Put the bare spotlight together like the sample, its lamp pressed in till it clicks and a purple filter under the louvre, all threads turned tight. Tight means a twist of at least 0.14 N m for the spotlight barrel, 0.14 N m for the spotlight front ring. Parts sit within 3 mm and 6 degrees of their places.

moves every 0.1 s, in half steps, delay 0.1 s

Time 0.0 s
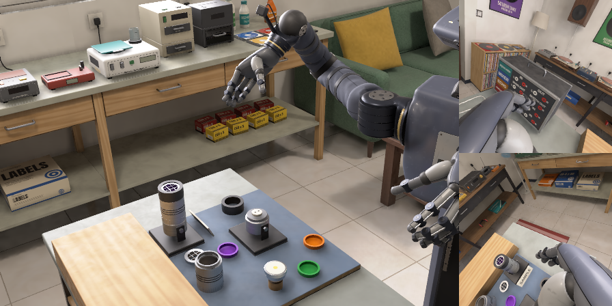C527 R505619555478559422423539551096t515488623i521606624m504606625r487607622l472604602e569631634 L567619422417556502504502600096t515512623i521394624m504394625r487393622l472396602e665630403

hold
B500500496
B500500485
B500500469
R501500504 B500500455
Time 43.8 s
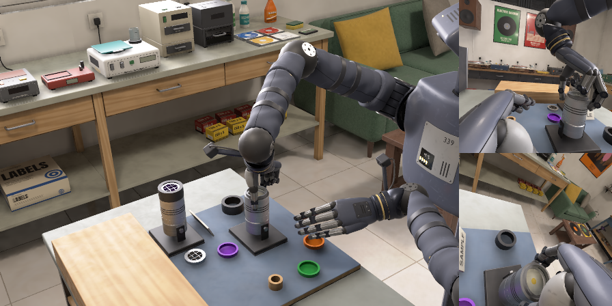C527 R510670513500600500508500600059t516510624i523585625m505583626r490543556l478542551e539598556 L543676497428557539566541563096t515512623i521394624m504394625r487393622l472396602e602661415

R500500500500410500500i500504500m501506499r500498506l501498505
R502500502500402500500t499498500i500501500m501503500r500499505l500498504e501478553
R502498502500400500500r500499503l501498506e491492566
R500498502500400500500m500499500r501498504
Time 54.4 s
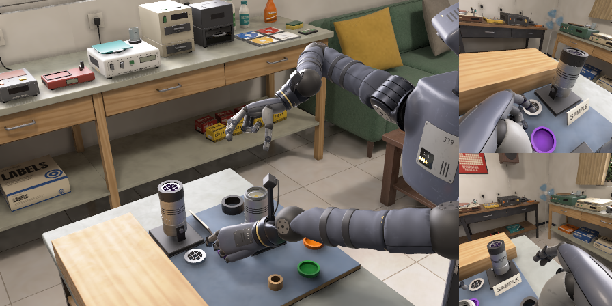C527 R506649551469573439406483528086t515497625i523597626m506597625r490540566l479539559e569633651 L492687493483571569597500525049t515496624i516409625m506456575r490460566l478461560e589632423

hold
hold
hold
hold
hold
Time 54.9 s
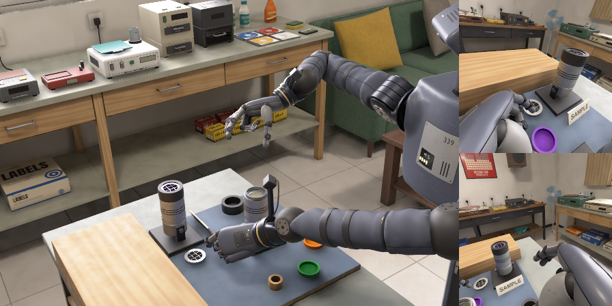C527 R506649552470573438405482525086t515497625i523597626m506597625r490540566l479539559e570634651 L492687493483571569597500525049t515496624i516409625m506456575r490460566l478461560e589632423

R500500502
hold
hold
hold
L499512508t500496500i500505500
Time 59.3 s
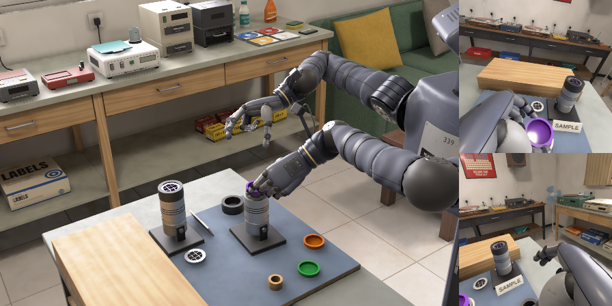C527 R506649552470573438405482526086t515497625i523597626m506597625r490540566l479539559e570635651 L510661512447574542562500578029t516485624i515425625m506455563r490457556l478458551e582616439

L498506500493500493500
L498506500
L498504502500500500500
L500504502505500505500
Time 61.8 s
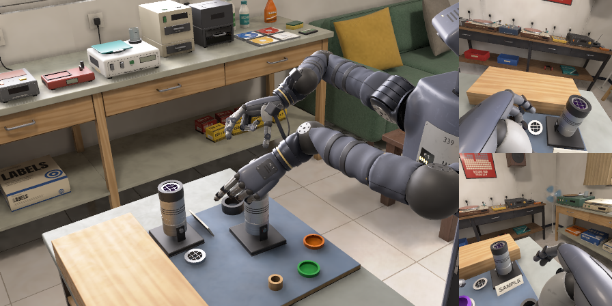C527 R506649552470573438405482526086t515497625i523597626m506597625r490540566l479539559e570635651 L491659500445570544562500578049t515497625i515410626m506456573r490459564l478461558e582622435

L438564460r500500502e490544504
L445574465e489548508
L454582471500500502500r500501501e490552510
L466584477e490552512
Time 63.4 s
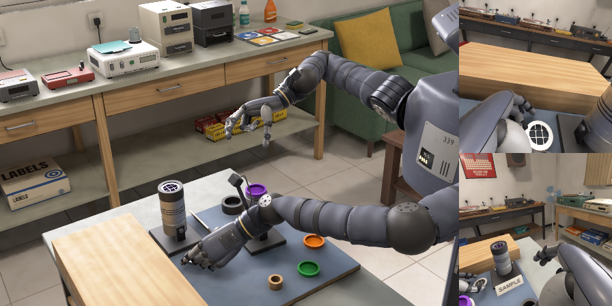C527 R506649552470573438405482526086t515497625i523597626m506597625r490540566l479539559e570635651 L472695492443569545562500579040t515491625i515416626m506456574r490460566l479461559e577646443

L500510498t500492500i500508500m500500498r500500499l500500499
Lt500503500i500496500m500500501r500500501l500500501
L500500502i500496500
Lt500506500
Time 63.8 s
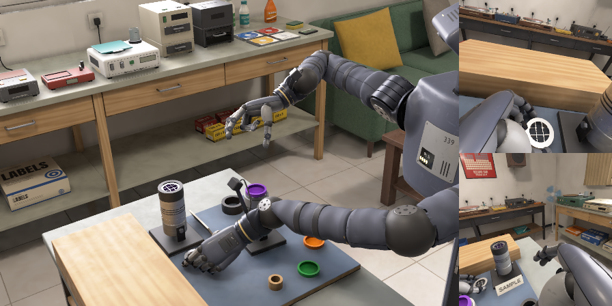C527 R506649552470573438405482526086t515497625i523597626m506597625r490540566l479539559e570635651 L472696492444570545562500578038t515489625i515416626m506456574r490460566l479461559e577646443

hold
Lt499503500
L500500500t499491500i499508500
L500502498t500489500i500511500
Li500511500
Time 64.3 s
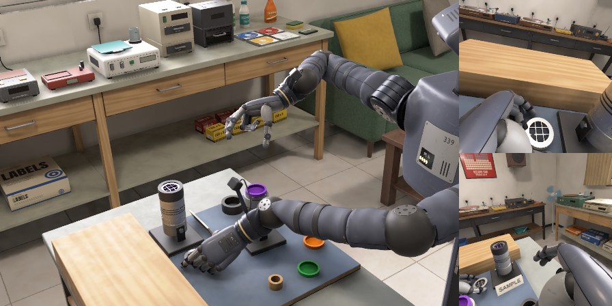C527 R506649552470573438405482526086t515497625i523597626m506597625r490540566l479539559e570635651 L472696492444569545562500578037t515489625i515418626m506456574r490460566l479461559e577647443

Lt499491500i500512500
Lt499500499i500503499
Lt500494499i501509498m500500498r500500498l500500499
L500490502t500487497i501515496m500500497r500500497l500500497e498486500
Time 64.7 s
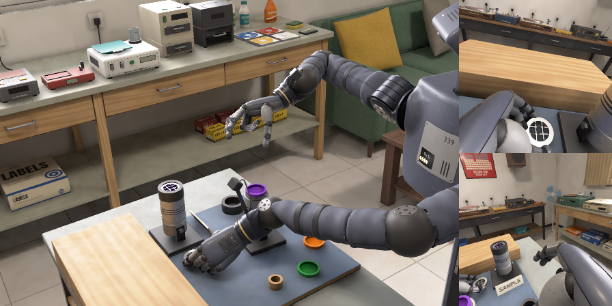C527 R506649552470573438405482526086t515497625i523597626m506597625r490540566l479539559e570635651 L472696492444569545562500578030t516485624i515424625m506456574r490460566l479461559e577647443

L502462502500502500500t500484498i501517497m500500497l501500497e501472492
L509432505500504500500t501482497i502517497m500500497r500500497e502458486
L522414508500506500500t501482497i502517497m500500497r500500497l501499498e508446474
L533408515500510500500m500500497l500500498e511446472
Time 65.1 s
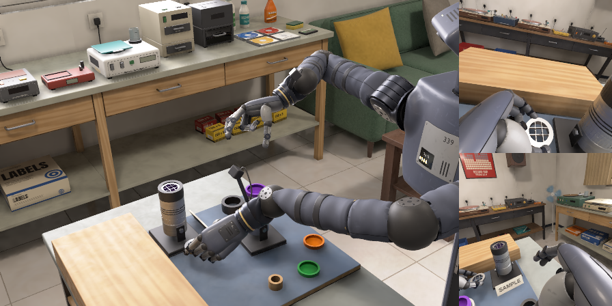C527 R506649552470573438405482526086t515497625i523597626m506597625r490540566l479539559e570635651 L473686493445570546564500577028t515484624i515425625m506456570r490460563l479461556e578641441

L542412521500510500500m500500497r500500497l500500498e514446473
L551418526500508500500m500500497r500500497l500500498e516448475
L560424528500508500500e518450477
L565430534500510500500m500500497r500499497l500499498
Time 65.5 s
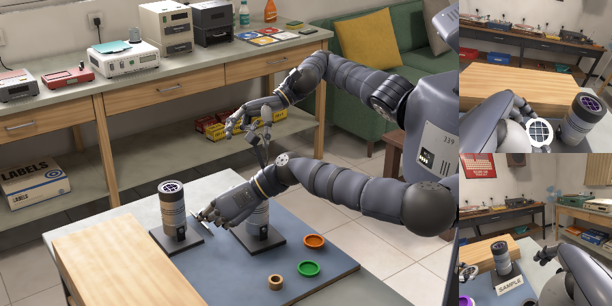C527 R506649552470573438405482526086t515497625i523597626m506597625r490540566l479539559e570634651 L484667498447569549569500573028t515484624i515425625m506456566r490460559l479460554e581629435

L571438537500510498500
L577448537500508498500e518462485
L582460541500508500500m500499498r499499499l500499499e516466487
L571486537500508500500e510484490
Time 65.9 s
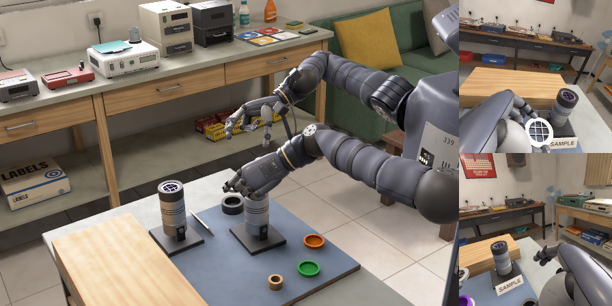C527 R506649552470573438405482526086t515497625i523597626m506597625r490540566l479539559e570635651 L503654508451570553574500568028t515484624i515425625m506456563r490459557l479459552e586618430

L549518526500508500500e503504493
L527532516r500498499
L511528506502502498500
L502518502
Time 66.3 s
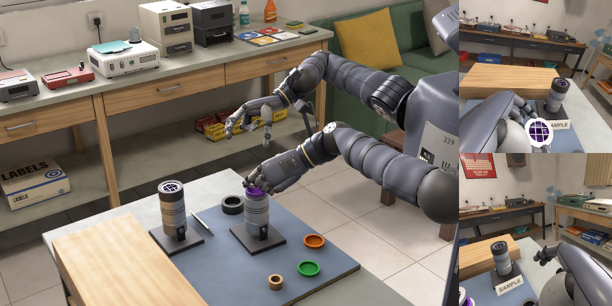C527 R506649552470573438405482526086t515497625i523597626m506597625r490540566l479539559e570635651 L510658512453570555576500565029t515484624i515425625m506455562r490457556l478458551e586620430

hold
hold
hold
L500500500493498495500
L500502500486496492500
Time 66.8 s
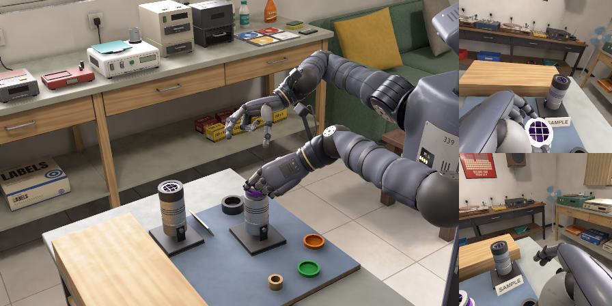C527 R506649552470573438405482526086t515497625i523597626m506597625r490540566l479539559e570635651 L510659512454570554576500565029t515484624i515425625m506455562r490457556l478458551e586620430

L500504502488496492500
L500506502493498495500
L498504502
L498502502
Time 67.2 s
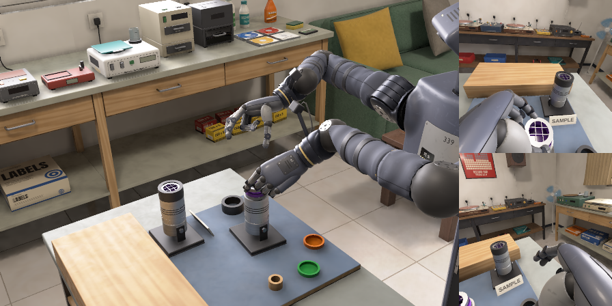C527 R506649552470573438405482526086t515497625i523597626m506597625r490540566l479539559e570635651 L510660512456576548575501567029t515484624i515425625m506455562r490457556l478458551e584618433

L500504502505500505500
L502504500512500510500
L504504497512500510500e507514483
L503504495509500507500
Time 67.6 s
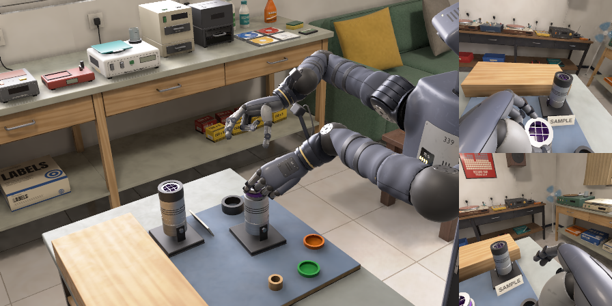C527 R506649552470573438405482526086t515497625i523597626m506597625r490540566l479539559e570635651 L510661512453572551575501567029t515484624i515425625m506455562r490457556l478458551e584620432

hold
hold
hold
hold
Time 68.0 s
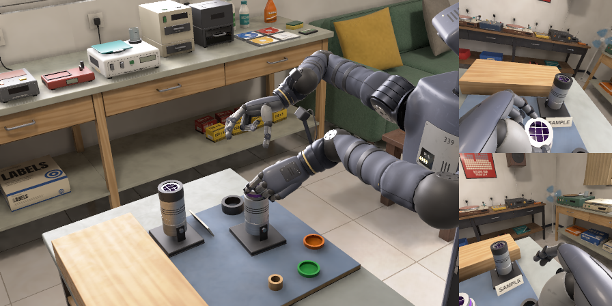C527 R506649552470573438405482526086t515497625i523597626m506597625r490540566l479539559e570635651 L510661512451569554574500567029t515484624i515425625m506455562r490457556l478458551e585622430

Rt500502500i500498500m500498500 Lt501486498i501513498
Rt500505500m500497500 L500502500t500495500i500504500
Rt500501500m500498500 Lt500501500i500499500
Rt500505500i500497500m500496500r500500499 Lt500502500i501498500
Rt500499500i500499500m500501500r499500500 Lt500503500i501497500
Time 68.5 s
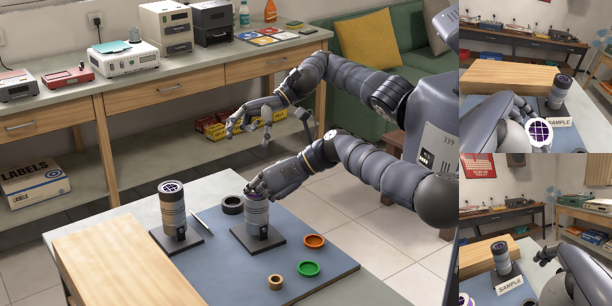C527 R506649552470573438405482526080t515500625i523595626m506595625r490540566l479539559e570635651 L510661512451569554575501567031t515485624i514423626m506455562r490457556l478458551e585622430

R500502498500498500500m500501500 L502498498500502500500t500504500i500496500
R495510497506488499500 L503474495498504502500t500511500i500488500m500501505r500502504l500501501
R489520496513476496500 L510456488497508505500t500517500i500482500m500501506r500501504l500502505
R485532493521464492500 L533480466493520507500t500513500m500500506r500502507l500501504e542488448
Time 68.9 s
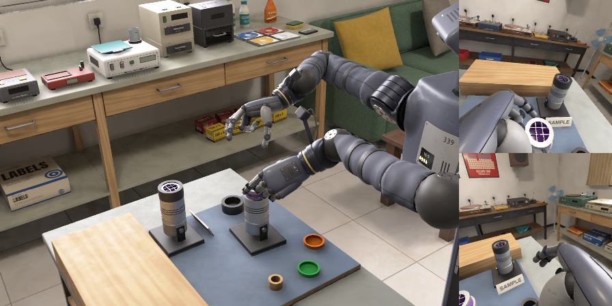C527 R505651552475575439403482519080t515499625i523594626m506595625r490540566l478539559e570635651 L510658511452569554576502565042t515493625i515414626m506456565r490458558l478459552e587620428

R480538489525458494500 L555516444490530512500m500500506l500501503e565510418
R479538485526456496500 L564538434490532514500m500500506r500500503l500500502e579532405
R481540485528454497500e471478483 L562544437492532514500r500500502e583538417
R480540487528454499500 L552538450494528511500r500500502l501500502
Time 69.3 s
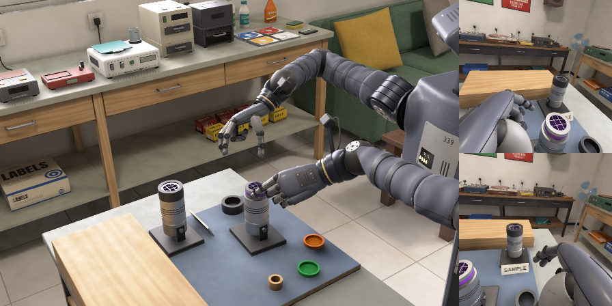C527 R502660550497586450402487484081t515499625i523594626m506595625r490540566l478539559e565631648 L523662500458569559587513547058t515503624i515403626m506456573r490459563l478460556e603625410

R480542489527454502500 L539526465495522509500m500500501
R480542489525454506500e463480472 L521514482r500500502l501500502
R484542487526454510500e462484470
R484542487526454512500e462486468
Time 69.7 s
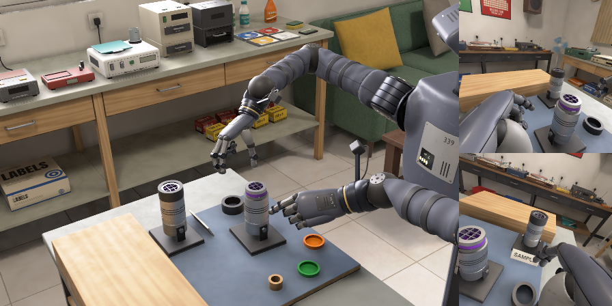C527 R498670547509595470415492449081t515499625i523594626m506595625r490540566l478539559e557626642 L530667493462568562592519535058t515503624i515403626m506456574r490459566l479460558e612628404

R486544488526456512500e464486468 Ll500501501
R488544488525456514500
R490542490521456517500
R495536493517462515500
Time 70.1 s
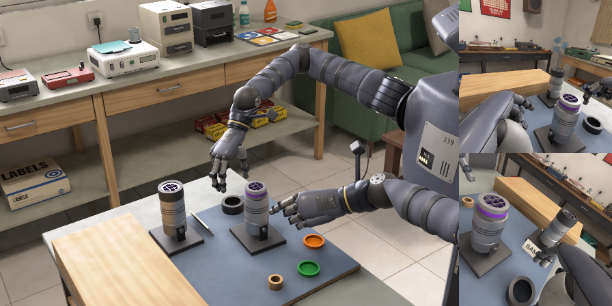C527 R495680545506599492438497422081t515499625i523594626m506595625r490540566l478539559e549624635 L530667493462569562592519535058t515503624i515403626m506456574r490459566l479461560e612628404

R500528498512472512500 L500500500
R500514500507486507500
hold
hold
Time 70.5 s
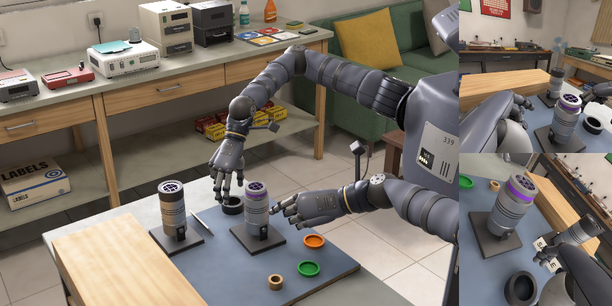C527 R494685545500600500453500412081t515499625i523594626m506595625r490540566l478539559e548624633 L530667493462569562592519535058t515503624i515403626m506456574r490459566l479461560e612628404

R502512500t500502500i500497500m500496500
R502526500t500503500
R500532502
R500530502t500501500
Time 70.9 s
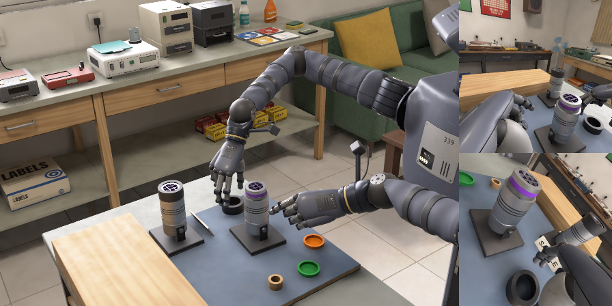C527 R495688545500600500452500412075t515501625i523592626m506591625r490540566l478539559e547625632 L530667493462568562592519535058t515503624i515403626m506456574r490459566l479461560e612628404

R500524500t500508500i500496500m500495500r501500499l501501499
R500518500498500498500t500500499i501500500m500499500r501500500l501500500
Rt500507500i500496500m500496500r500500499l500500499
R500502500500502500500t500497500i500501500m500503500r500500501l500500501
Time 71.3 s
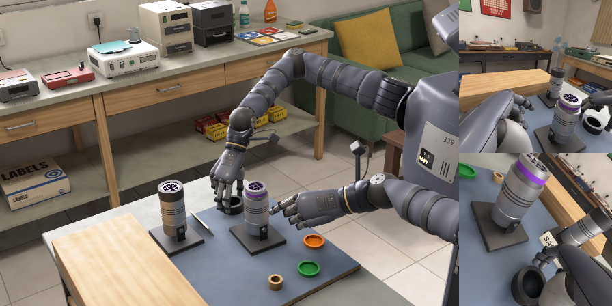C527 R494693545500600499452500412069t515505625i524590626m506589625r490540566l479539559e547627632 L530667493462568562592519535058t515503624i515403626m506456574r490459566l479461560e612628404

Ri500501500
Rm500503500
Rt500502500i500497500m500495500
R500500500500498500500t500510500i500489500m500488500
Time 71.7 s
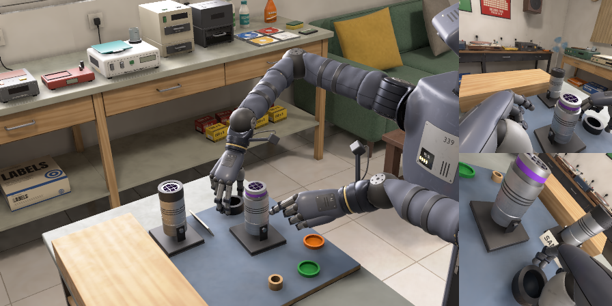C527 R494694545500600499452500412072t515504625i524590626m506591625r490540566l479539560e547627632 L530667493462568562592519535058t515503624i515403626m506456574r490459566l479461560e612628404

Rm500488500e500492498
Rt500509500i500489500m500488500
R502500500t500501500i500499500m500499500
Rt501512499i499496500m500496499r500500498l500500498
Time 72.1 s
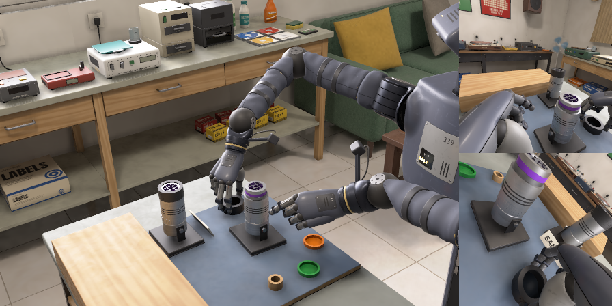C527 R494694545500600499453500412056t515509625i524580626m506580626r490540566l479539560e547626632 L530667493462568562592519535058t515503624i515403626m506456574r490459566l479461560e612628404

R500496500502498500500t502523497i499492499m500492498r500500497
R500478500502490500500t502526496i499489498m500489497l501500497
R500454500500480502500t501527495i499486498m500485497r500500497l501501497
R502436498500462500500t501527495i499485498m500484496r500500497
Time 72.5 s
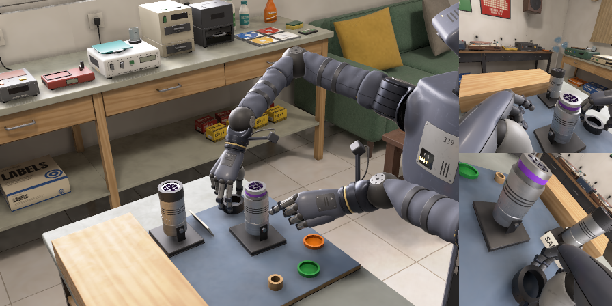C527 R495690545500600500457500410054t516512625i524580626m506580625r490540564l479539557e547625632 L530667493462569562592519535058t515503624i515403626m506456574r490459566l479461560e612628404

R503426493500444500500r500500497l500500498
R506424485500436500500r500500497l500500498
R509424480500436498500e473478460
R512426474500436498500m500486497r500501497l500501498
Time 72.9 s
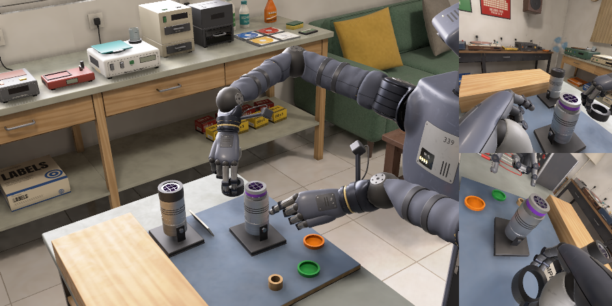C527 R495674543499600500498500400053t515512625i524580626m506580625r490540560l479540554e543622627 L530667493462569562592519535058t515503624i515403626m506456574r490459566l479461560e612628404

R515428469500434500500
R518434462502434500500
R519438458502436500500r499501498l500501498e464472423
R522444452500436500500e467472416
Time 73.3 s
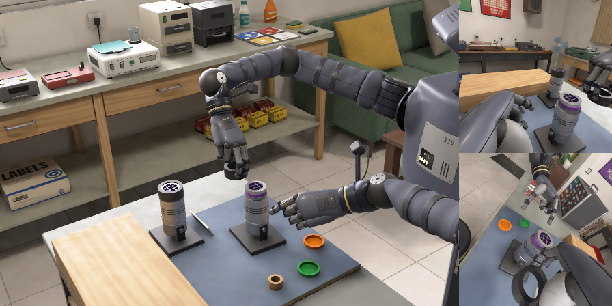C527 R499659536500600500547500411053t515512625i524580626m506580625r490541558l479541553e535617612 L530667493462569562592519535058t515503624i515403626m506456574r490459566l479461560e612628404

R525450445500436500500e472474409
R526462439502438500500r500502499e475480401
R527472434502438500500e480484398
R530494436502436500500e485494399
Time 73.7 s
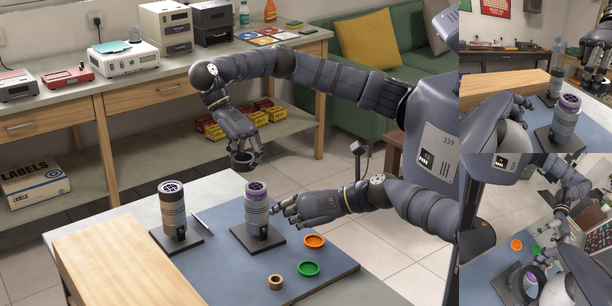C527 R505649524499600500583500444053t515512625i524580626m506580625r490543556l478542551e530612591 L530667493462569562592519535058t515503624i515403626m506456574r490459566l479461560e612628404

R528514440500438500500e488506407
R518526460500452500500e493514434
R507528485500470500500e496512464
R502518498500486500500
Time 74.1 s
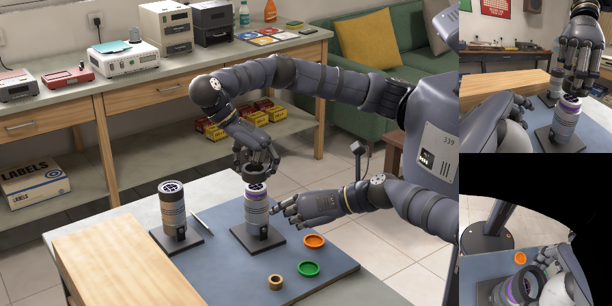C527 R510652513500600500598500482053t515512625i524580626m506580625r490543556l478542551e528614576 L530667493462568562592519535058t515503624i515403626m506456574r490459566l479461560e612628404

hold
hold
hold
R502504500500500498500
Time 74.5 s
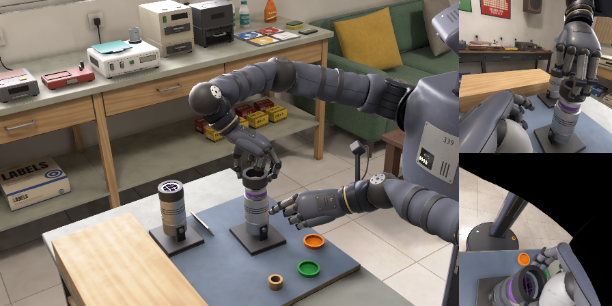C527 R510654513500600500599500486053t515512625i524580626m506580625r490543556l478542551e528615575 L530667493462568562592519535058t515503624i515403626m506456574r490459566l479461560e612628404

R502510500
R500512500
R500512500
R502514500
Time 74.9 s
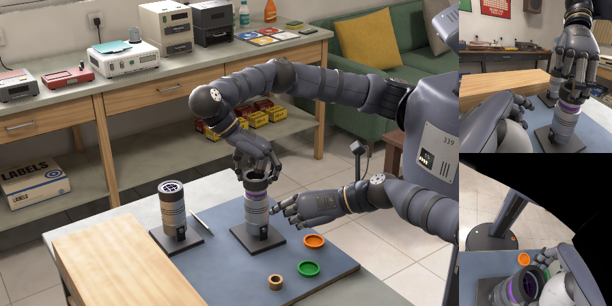C527 R510656513501600500599499486053t515512625i524580626m506580625r490543556l478542551e528616576 L530667493462569562592519535058t515503624i515403626m506456574r490459566l479461560e612628404

R502516500
R500516500
R500514500
R500512500
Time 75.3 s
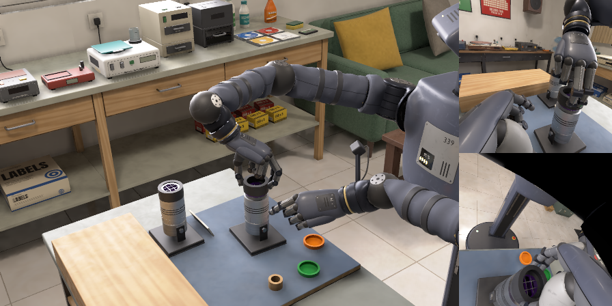C527 R510659513501600500599499486053t515512625i524580626m506580625r490543556l478542551e528618576 L530667493462568562592519535058t515503624i515403626m506456574r490459566l479461560e612628404

R500510500500508500500
R500506500500544500500e502498544
R500504500500584500500
R500504500500602500500e515490601
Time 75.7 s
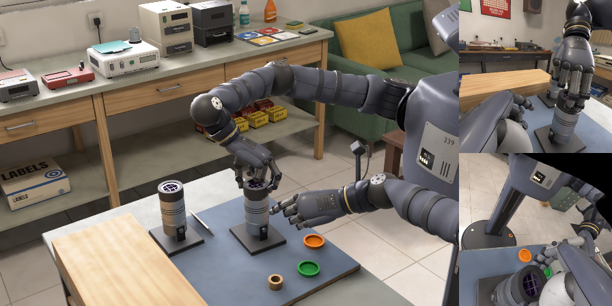C527 R510661513500600500593500463053t515511625i525580626m506580625r490543556l478542551e528618586 L530667493462568562592519535058t515503624i515403626m506456574r490459566l479461560e612628404

R500504500500606500500
R498504500500606500500t503527495i497486498e530478594
R498504500498604500500
R500504500498598500500e537460563
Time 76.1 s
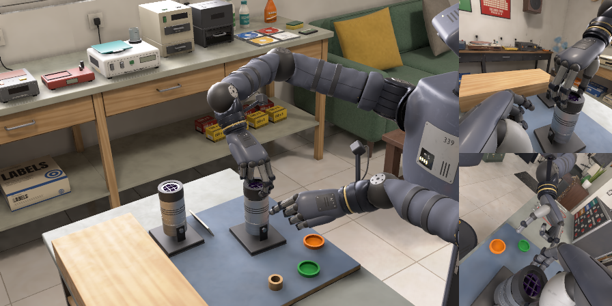C527 R510661512500600500539500408053t515511625i524580626m506580625r490543556l478542551e534613605 L530667493462568562592519535058t515503624i515403626m506456574r490459566l479461560e612628404

R500504500500590500500
R500504500500584500500
R500504500500580500500e538424500
R500504500500576500500
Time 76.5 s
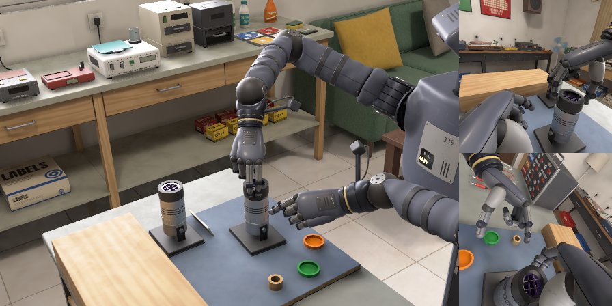C527 R510661512500600500480500402053t516511624i523579626m506579625r490543556l478542551e539605611 L530667493462568562592519535058t515503624i515403626m506456574r490459566l479461560e612628404

R500504500502574502500
R500504500502574500500e523440457
R500504500502578500500e501474461
R500504500502590500500e478504457
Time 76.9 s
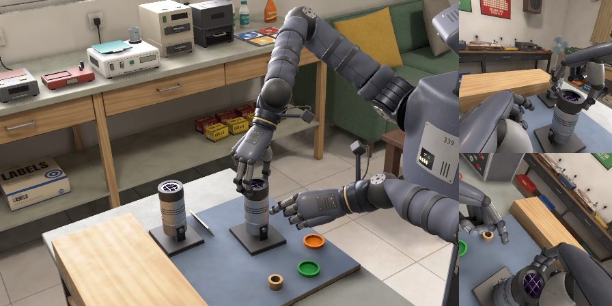C527 R510661512500600500430500428053t515511624i523579626m506579625r490543556l478542551e547589605 L530667493462568562592519535058t515503624i515403626m506456574r490459566l479461560e612628404

R500504500502600500500e471508438
R500504500502604500500
R500504500502606502500
R500504500502606502500e504480392
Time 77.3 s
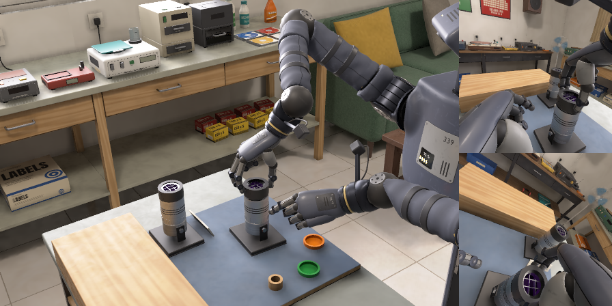C527 R509661513500600500400500503053t516511624i523580626m506579625r490543556l478542551e543586586 L530667493462569562592519535058t515503624i515403626m506456574r490459566l479461560e612628404

R500504500502606500500
R500504500502606498500e502504402
R500504500502604500500t501528495i499486498m500486496e490524419
R502504500502604500500
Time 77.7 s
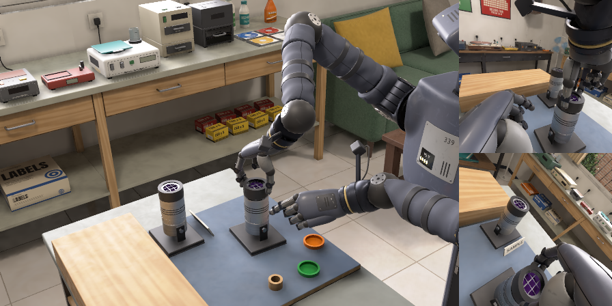C527 R509661513500600500426500567053t516511624i523579626m506579625r490543556l478542551e544586570 L530667493462569562592519535058t515503624i515403626m506456574r490459566l479461560e612628404

R500504500502606498500
R500504500502606500500e491536447
R502504500500598500500
R502502500500560500500
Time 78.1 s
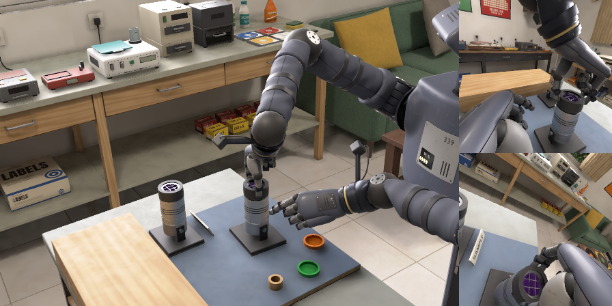C527 R510661513501600501496499600053t514511624i524579626m506579625r490543556l478542551e541593557 L530667493462569562592519535058t515503624i515403626m506456574r490459566l479461560e612628404

hold
hold
hold
Rt501514499i499493500m500493499
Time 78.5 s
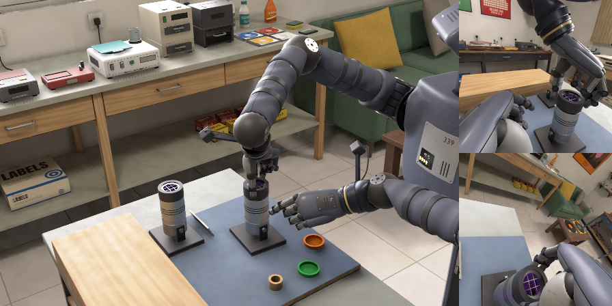C527 R510661513501600501522499597055t515510625i524580626m506580625r490543556l478542551e540596555 L530667493462568562592519535058t515503624i515403626m506456574r490459566l479461560e612628404

Rt499500500i500499500m500499500
R500500498t500498500i500501500m500501500
R500500498500498500500t500498500i500503500m500503500
R500498498500482500500t500497500i500504500m500504500
R500496500500460500500t500495500i500507500m500506500r500499502l500499501e510480509
R500498500500432500500t500496500m500506500r500496504l501497503
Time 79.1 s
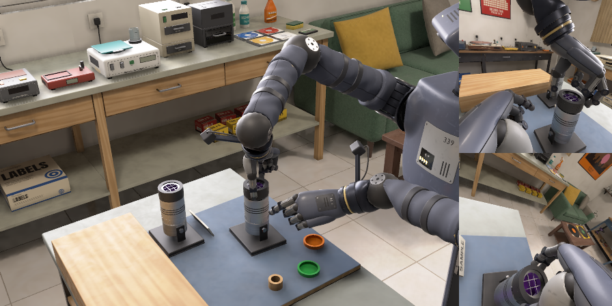C527 R509661513501600501507499600063t514507625i524585626m506585625r490543556l478541551e541594556 L530667493462568562592519535058t515503624i515403626m506456574r490459566l479461560e612628404

R502498502500412500500t500498500i500503500m501503500r500499505l501498505
R500498502500402500500r500499503e509468551
R500498500500400500500t501501500r500501505l500500502
R500500500500402500500l500500502e504480570
